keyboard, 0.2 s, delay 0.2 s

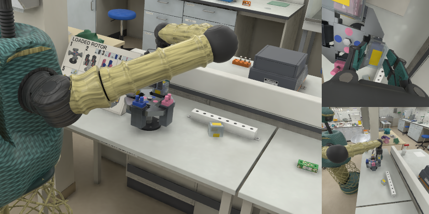R 52 703 1582, 1 100 0, 50 0 86, 56. Base. Camera 881, 3 46 89, 100 -7 0

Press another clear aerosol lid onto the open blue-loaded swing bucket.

-
